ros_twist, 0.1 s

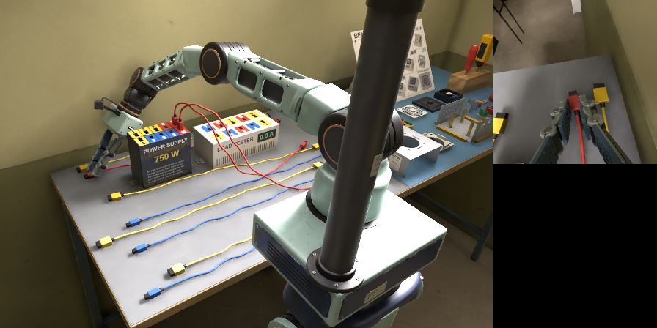R 677 291 24, -9 64 -76, 99 13 0, 15. Base. Camera -370 523 717, 67 -49 -55, -56 -82 4

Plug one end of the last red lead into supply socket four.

twist: {linear: {x: -0.008, y: -0.039, z: 0.125}, angular: {x: -0.31, y: -0.01, z: -0.04}}
gripper: {position: 0.000}
cmd_vel: {linear: {x: 0.000, y: 0.000}, angular: {z: 0.00}}
